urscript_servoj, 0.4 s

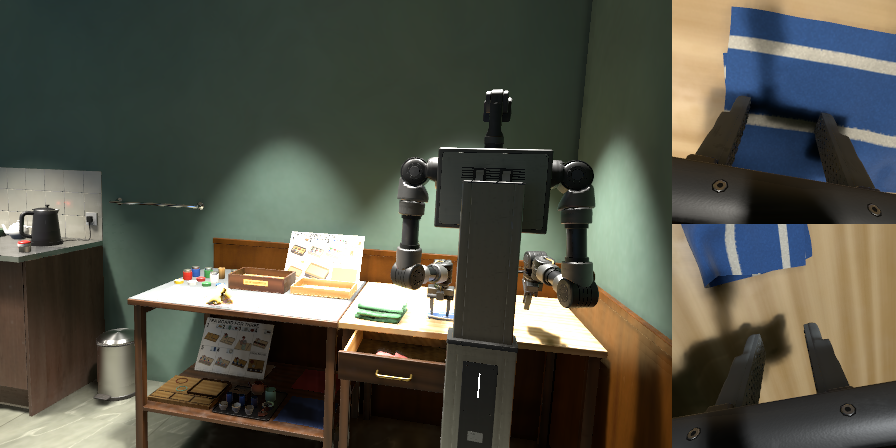R joints -12 7 -18 118 4 -86 -76, 380 -184 901, 32 6 -95, 95 2 32, 34. L joints -4 4 -30 98 36 -84 -6, 380 162 821, 16 1 -99, 0 -100 -1, 56. Torso joints 939. Base. Camera -1644 58 1423, 95 28 -12, 28 -96 3
servoj([-0.2052, 0.1150, -0.3161, 2.0595, 0.0684, -1.5004, -1.3312]) # right
rq_move(176) # right
servoj([-0.0739, 0.0678, -0.5258, 1.7113, 0.6308, -1.4576, -0.1046]) # left
rq_move(126) # left
set_torso([0.939])
set_base([0.000, 0.000, 0.0000])

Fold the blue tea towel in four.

servoj([-0.0784, 0.0568, -0.5109, 1.6977, 0.6214, -1.4425, -0.1113]) # left
set_base([0.000, 0.000, -0.0001])
